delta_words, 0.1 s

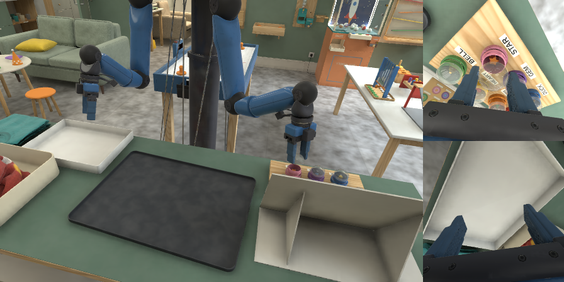R -465 491 918, -12 95 -29, 54 -18 -82, 94. L 320 523 721, 8 99 -15, 89 0 45, 47. Base. Camera 625, 2 55 84, 100 -4 0

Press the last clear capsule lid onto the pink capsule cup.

R right 0 L right 0 close 12 B500500500
